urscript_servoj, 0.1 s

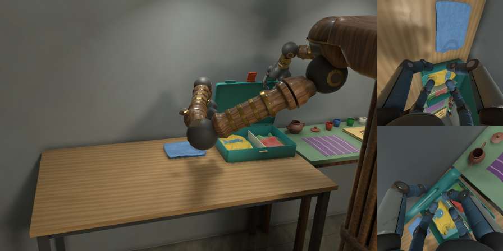R joints 22 80 -84 90 49 -84 -110, 862 -14 333, 54 -3 -84, -84 5 -54, 77, tips 0 -49 179, 20 0 179, 0 48 179, -20 0 179. L joints 81 61 -87 108 65 -72 -114, 698 425 199, 42 -23 -88, 71 69 15, 50, tips 0 35 179, 35 0 178, 0 -35 179, -34 0 178. Torso joints 411. Base. Camera -895 1008 872, 89 -28 -37, -29 -96 3
servoj([0.3888, 1.4030, -1.4681, 1.5759, 0.8577, -1.4692, -1.9127]) # right
rq_move(154) # right
set_thumb([0.000, -0.049, 0.179]) # right
set_index([0.020, 0.000, 0.179]) # right
set_middle([0.000, 0.048, 0.179]) # right
set_ring([-0.020, 0.000, 0.179]) # right
servoj([1.4071, 1.0576, -1.5219, 1.8807, 1.1333, -1.2580, -1.9942]) # left
rq_move(190) # left
set_thumb([0.000, 0.035, 0.179]) # left
set_index([0.035, 0.000, 0.178]) # left
set_middle([0.000, -0.035, 0.179]) # left
set_ring([-0.034, 0.000, 0.178]) # left
set_torso([0.411])
set_base([0.000, 0.000, 0.0000])

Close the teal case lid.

servoj([0.4053, 1.3931, -1.4805, 1.6387, 0.8339, -1.4929, -1.8738]) # right
rq_move(159) # right
set_thumb([0.000, -0.047, 0.178]) # right
set_index([0.020, 0.000, 0.178]) # right
rq_move(189) # left
set_ring([-0.034, 0.000, 0.179]) # left
